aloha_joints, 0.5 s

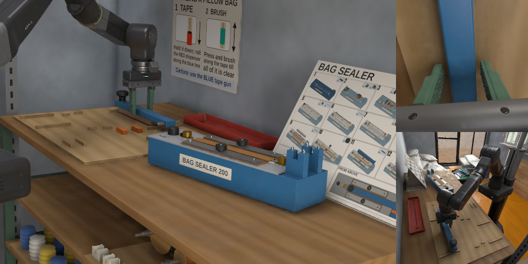R joints -17 69 42 0 69 -57, 752 148 46, 0 0 -100, -96 27 0, 46. Torso joints 523. Base. Camera -607 -1275 461, 73 64 -24, 67 -75 4
[-0.304, 1.201, 0.731, -0.002, 1.208, -0.997, 0.42, 0.523, 0.000, 0.000, 0.000]

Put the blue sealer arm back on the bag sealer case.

[-0.304, 1.200, 0.732, -0.001, 1.207, -0.997, 0.21, 0.523, 0.000, 0.000, 0.000]
